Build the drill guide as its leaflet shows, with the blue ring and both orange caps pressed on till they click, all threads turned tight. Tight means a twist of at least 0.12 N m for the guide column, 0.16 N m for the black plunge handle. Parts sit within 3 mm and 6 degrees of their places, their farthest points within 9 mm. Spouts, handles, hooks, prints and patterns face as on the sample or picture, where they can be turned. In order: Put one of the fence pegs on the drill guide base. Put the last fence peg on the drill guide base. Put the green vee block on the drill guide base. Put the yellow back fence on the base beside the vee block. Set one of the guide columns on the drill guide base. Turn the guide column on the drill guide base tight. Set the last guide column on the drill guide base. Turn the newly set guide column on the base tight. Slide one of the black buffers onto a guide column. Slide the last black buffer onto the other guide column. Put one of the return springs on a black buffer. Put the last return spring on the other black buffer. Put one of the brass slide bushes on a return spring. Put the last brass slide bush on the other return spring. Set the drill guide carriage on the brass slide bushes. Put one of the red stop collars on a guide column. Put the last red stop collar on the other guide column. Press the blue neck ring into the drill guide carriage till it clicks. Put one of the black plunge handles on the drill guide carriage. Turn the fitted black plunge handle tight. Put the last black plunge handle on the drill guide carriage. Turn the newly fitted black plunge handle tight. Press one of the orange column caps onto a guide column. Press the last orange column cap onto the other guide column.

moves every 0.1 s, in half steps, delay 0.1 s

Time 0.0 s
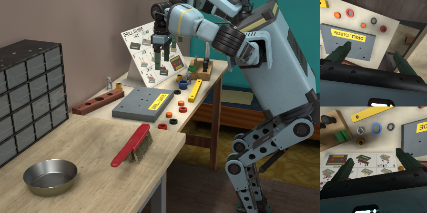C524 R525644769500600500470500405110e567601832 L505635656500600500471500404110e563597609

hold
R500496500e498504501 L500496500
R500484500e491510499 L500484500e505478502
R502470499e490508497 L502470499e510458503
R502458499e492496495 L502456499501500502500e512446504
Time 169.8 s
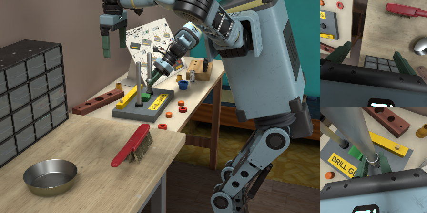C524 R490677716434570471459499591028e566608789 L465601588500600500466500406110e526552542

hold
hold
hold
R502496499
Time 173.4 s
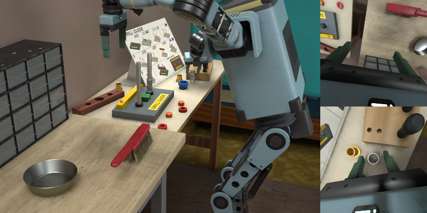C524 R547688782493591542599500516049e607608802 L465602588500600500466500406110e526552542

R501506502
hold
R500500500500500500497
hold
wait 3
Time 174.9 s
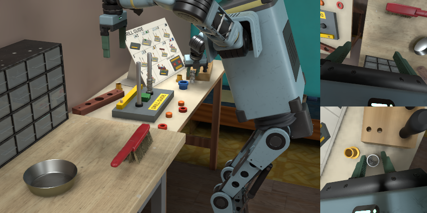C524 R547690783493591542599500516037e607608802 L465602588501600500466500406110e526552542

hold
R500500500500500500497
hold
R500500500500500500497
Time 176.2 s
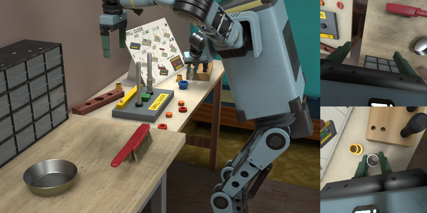C524 R544682778489591541597500525028e605606802 L465602588500600500466500406110e526552543

R447442427500466500500
R446446425499466498500
R446448425502466499500
R446450425500466500500
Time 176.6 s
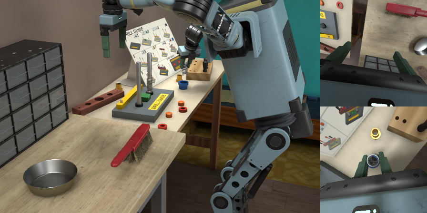C524 R534672764481591538589500546028e594604801 L465602588500600500466500406110e526552543

R446450423500466500500e426476479
R445450421500464500500e424472474
R445452421500464500500e427474470
R447454421500466500500e430476469
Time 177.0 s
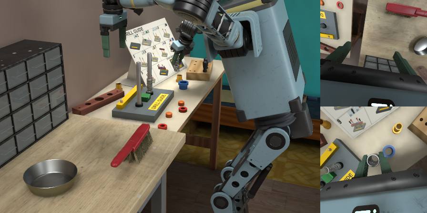C524 R522661748472591532574500568028e578599797 L465602588500600500466500406110e526552543

R447450421500466500500
R447452422500466500500
R447452421498466501500
R447452421498466501500
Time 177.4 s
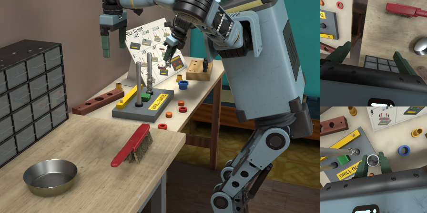C524 R509650728464591522552500586028e560593786 L465602588500600500466500406110e526552543

R447452421500464500500
R447452421500464500500
R448454420500466500500e453472451
R448454420500466500500e457470449
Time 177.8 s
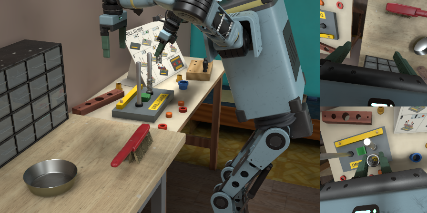C524 R499641714460591513531500595028e551589779 L465602588500600500466500406110e526552543

R448454420498466501500e460474447
R447452421498466501500
R448458420500466500500
R448460418501466502500
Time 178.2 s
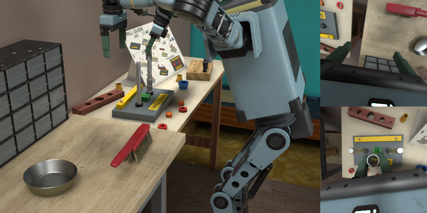C524 R488631696458591503506500600028e542583767 L465602588501600500466500406110e526552543

R454476428499470503500
R462488442498474501500
R478498468
R493500490500496500500
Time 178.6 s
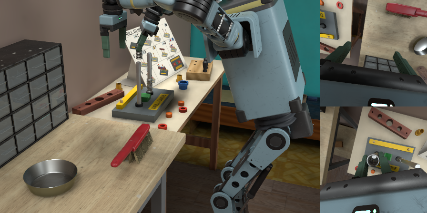C524 R478626682459591494485500599028e536582755 L465602588501600500466500406110e526552543

hold
hold
R501510502498500501496
R500520500498500501509
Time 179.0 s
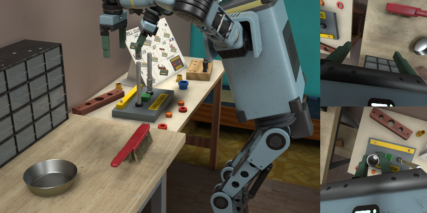C524 R478627682458591493484500599028e535583754 L465602588500600500466500406110e526552543

R500524500
R501524502
R501534502e500508500
R500544500e498516501
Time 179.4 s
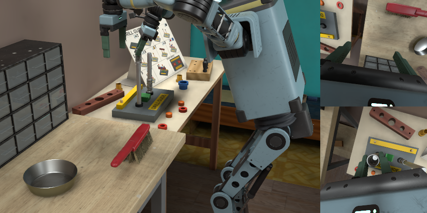C524 R478633682458591493484501599028e535586755 L465602588501600500466500406110e526552542

R500548500
R500554500
R498548501
R500548500501500502500
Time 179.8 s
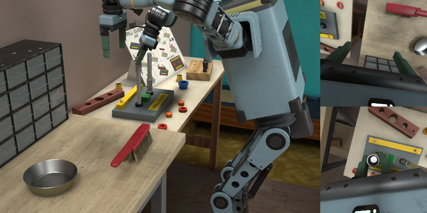C524 R478643682458591493484501599028e534590755 L465602588500600500466500406110e526552542

R498540501500500515500
R496530502497500528500
R496524502494500533500
R496522502495500535500
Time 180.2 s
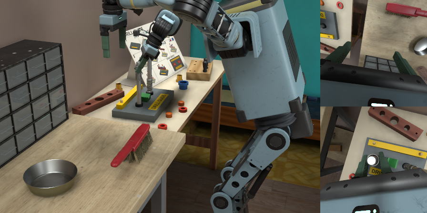C524 R478651682447584491484500599028e535595757 L465602588500600500466500406110e526552542

R496524502495500535500
R496528500494500533500
R496538502
R498550501
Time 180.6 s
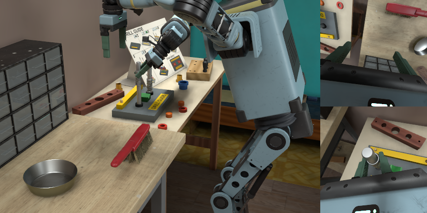C524 R477657681429569488484501599028e537603761 L465602588501600500466500406110e526552542

R498560501501502497500
R498566501
R499566503
R499562503
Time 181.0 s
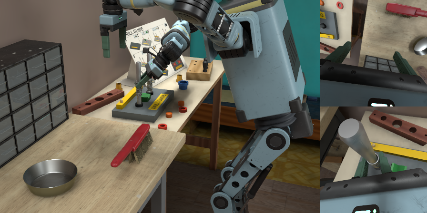C524 R477671681429569489485500599028e538614759 L465602588500600500466500406110e526552543

R499548503
R499530503
R498512501
hold
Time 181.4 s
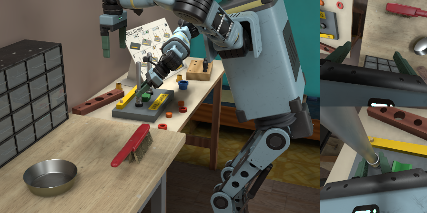C524 R477678681429569489485500599028e539618758 L465601588500600500466500406110e526552542

R499504503
hold
R499504503500500500512
hold
hold
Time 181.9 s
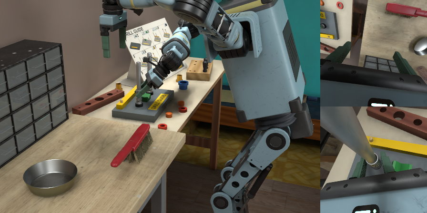C524 R477679682429569489485500599040e539618758 L465602588501600500466500406110e526552543

hold
R502494499
R511476500
R521456504
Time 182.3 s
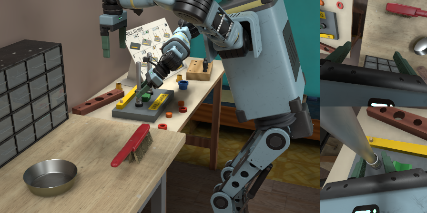C524 R478678682429569489485500599040e539618758 L465602588501600500466500406110e526552543

R531448517501504497500
R542452532501512497500
R555474553501528497500e514484529
R566498572500542496500
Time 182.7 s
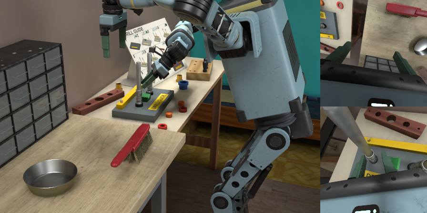C524 R485667687429570493491500600040e540613763 L465602588501600500466500406110e526552542

R572510582500548496500
R575518583498550496500
R575518583498552496500
R575520583499552494504
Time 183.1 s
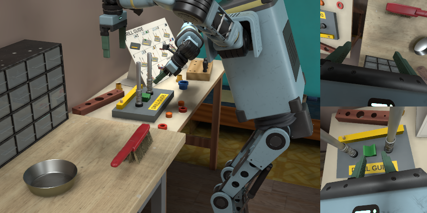C524 R501669704433572517526501597040e545615769 L465602588501600500466500406110e526552542

R571520585499552494500
R566520589498552496504
R558520595498552496500
R552520597498550496500
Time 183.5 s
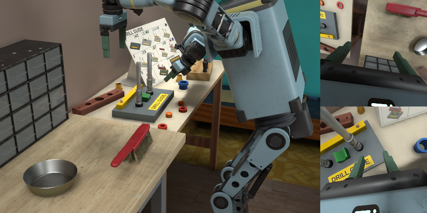C524 R517673725449575542564501577048e556623778 L465602588501600500466500406110e526552542

R544518599496550495500
R537518602497550497500
R529518603497550497500e559490542
R522518604497550497503
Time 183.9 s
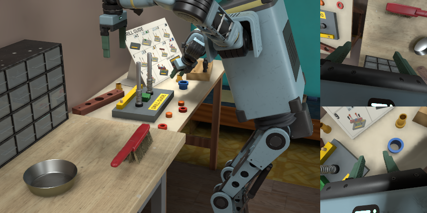C524 R525677744466577554585500553048e566624785 L465602588500600500466500406110e526552542

R515516602495550498500
R513518601495550498500
R513518601496550500500
R513518597496548500500
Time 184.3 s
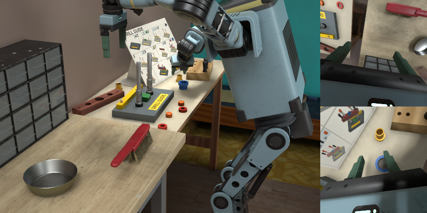C524 R528681766489579560598500518051e578622792 L465602588500600500466500406110e526552542

R510518585496540500500
R509518566498530501500
R505512537500516500500
R501504513500506500500
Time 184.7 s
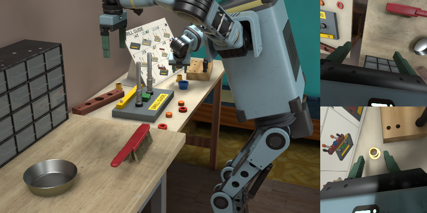C524 R530685783506581559600500491051e586620796 L465602588500600500466500406110e526552542

hold
hold
R500512504
R500528511
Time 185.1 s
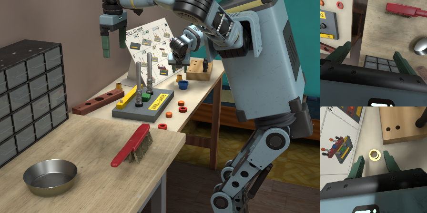C524 R530686784506581559599500489051e586621796 L465602588500600500466500406110e526552542

R502538514e502504499
R500538515
R501532513
R502526510
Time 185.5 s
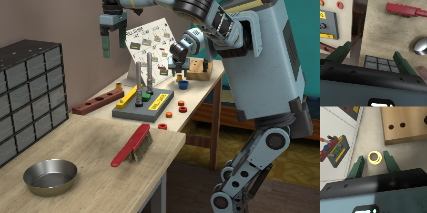C524 R530693787506581559599500489051e586622795 L465602588500600500466500406110e526552542

R501514506
hold
hold
R499500498500500500497
hold
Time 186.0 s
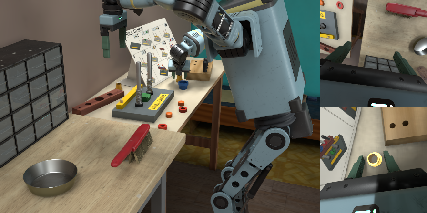C524 R531695788506581559599500490050e587623795 L465602588500600500466500406110e526552542

hold
R500500500500500500497
hold
R500500500500500500497
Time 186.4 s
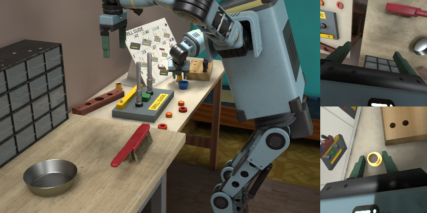C524 R530695788506581559599500490045e587623795 L465602588500600500466500406110e526552542

hold
R500500500500500500497
hold
R500500500500500500497
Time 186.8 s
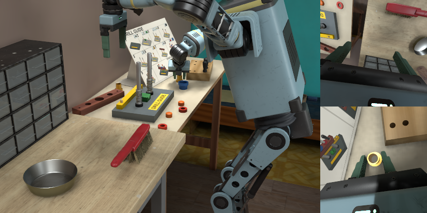C524 R530695788506581559599500490039e586623795 L465602588500600500466500406110e526552542

hold
R500500500500500500497
hold
R500500500500500500497
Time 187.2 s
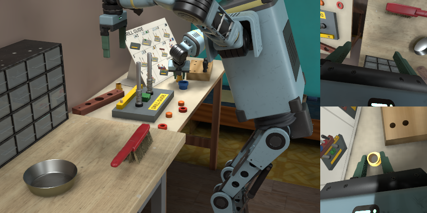C524 R530695788506581559599500490033e586623795 L465602588500600500466500406110e526552542

hold
R500500500500500500497
hold
R500500500500500500497
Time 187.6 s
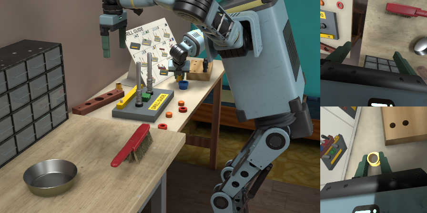C524 R530695788506581559599500490027e586623795 L465602588500600500466500406110e526552542

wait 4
R502476499500510500500
R504448498500522500500
R504420498500540500500
R507404497498556501500e476466504
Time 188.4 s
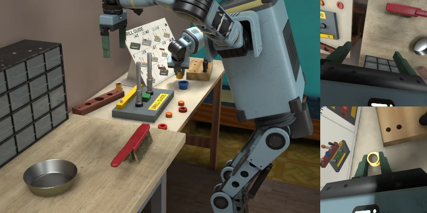C524 R531688787513581558598500479027e586622795 L465602588500600500466500406110e526552542

R506396493498562501500e467444503
R504394490500564500500e460422502
R499394483502564499500e455404497
R497398477499564498500e457394492
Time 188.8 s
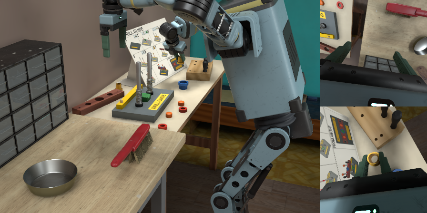C524 R532664785539581544575500433027e577605796 L465602588501600500466500406110e526552543

R490396467500566500500e461394486
R485402459500566500500e463406479
R478410448500564500500e462422473
R470416439500564500500e464428467
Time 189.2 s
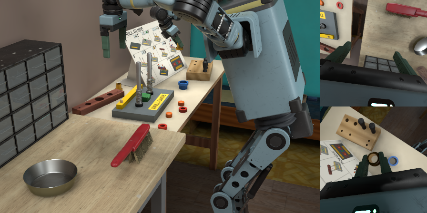C524 R529643776555581521535500406027e570585792 L465602588501600500466500406110e526552543

R462432427500564500500e457436460
R454444417500564500500e457442455
R449460411498562501500e456464458
R446472408498562501500e463480464
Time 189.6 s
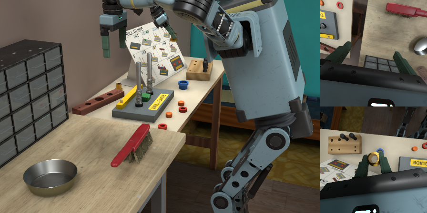C524 R521632762558581497494501400027e563575785 L465601588500600500466500406110e526552543

R447486405497564499500e465494469
R444490404498564501500e467504475
R441496403500562500500e472514479
R440500404498562501500e477510482
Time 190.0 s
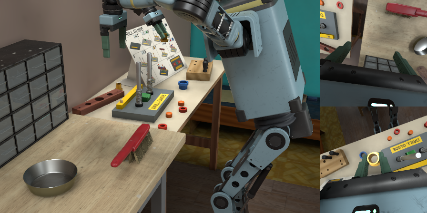C524 R509628742550581471449500414027e555573778 L465601588500600500466500406110e526552543

R438506405498564501500e479504481
R439504408498564501500e483506486
R450516423498554501500e487520495
R460524443498544501500e491522499
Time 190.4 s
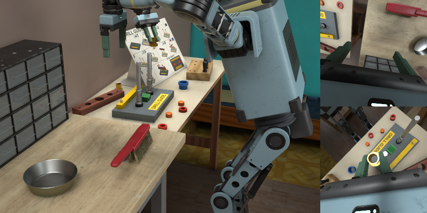C524 R495630720530581450414500449027e550575773 L465602588501600500466500406110e526552543

R476516469498526501500
hold
hold
hold
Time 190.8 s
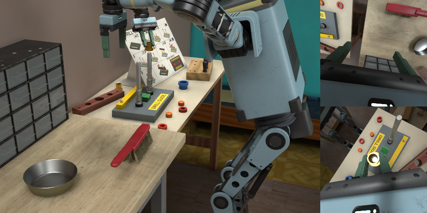C524 R491632716524581446409500459027e549577773 L465602588501600500466500406110e526552543

R502510499500500500500
R502520499501500497500
R503524501
R501526502
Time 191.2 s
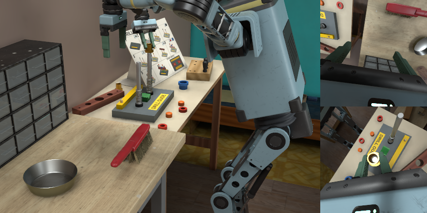C524 R492635716525581446409501459027e549578773 L465602588501600500466500406110e526552542

R500536500
R500550500
R500560500
R498564501e493528499
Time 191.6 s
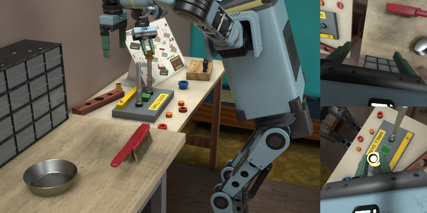C524 R492645716525581447409501459027e548584774 L465602588500600500466500406110e526552542

R498566501e491524495
R500566500e491530495
R500562500
R500562500
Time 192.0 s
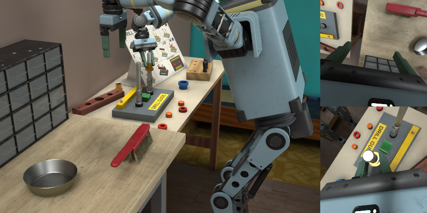C524 R492658716525581446409501459027e546589773 L465601588500600500466500406110e526552542

R498548501
R498530501
R500514500
hold
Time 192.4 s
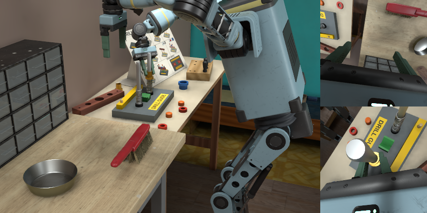C524 R492667716525581446409501459027e545595772 L465601588500600500466500406110e526552543

hold
R500502500500500500511
hold
hold
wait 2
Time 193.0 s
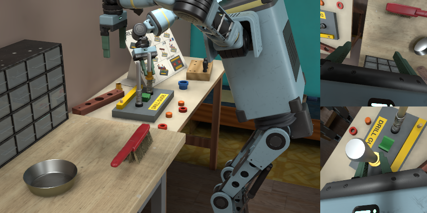C524 R492667716525581446409501459036e545595772 L465602588501600500466500406110e526552543

hold
R499496503
R493478514
R488460527500498500500
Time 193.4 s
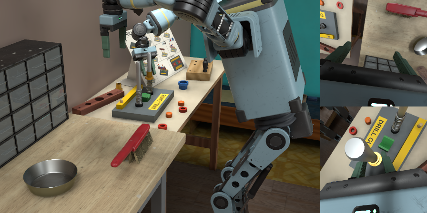C524 R491665717525581446409501459038e545595772 L465602588501600500466500406110e526552542

R493454534501486502500
R499460533503472501500e489478485
R499476533505454502500e474486465
R495492530506440504500e464500450
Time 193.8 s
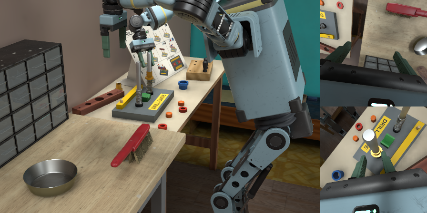C524 R490658724532581452416501446038e545592771 L465602588500600500466500406110e526552543

R492502527504434505500e460510441
R486504528504432505500e460512432
R481504528504432505500e463512429
R481504526504432505500e467510432
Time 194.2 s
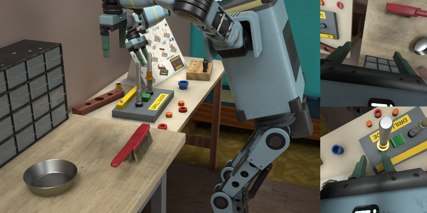C524 R487658731548584477456500410038e535593755 L465601588500600500466500406110e526552543

R478504525503432507500e471508438
R474500526503432507500
R474502526503432507500
R473506523501432506503
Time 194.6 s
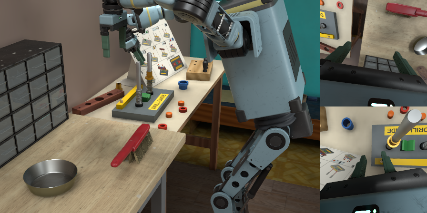C524 R483658736550587500499501400038e531594746 L465601588500600500466500406110e526552542

R470504521499432507500
R470502521499432507500
R471502523498432505500e500482496
R470502521498434505504
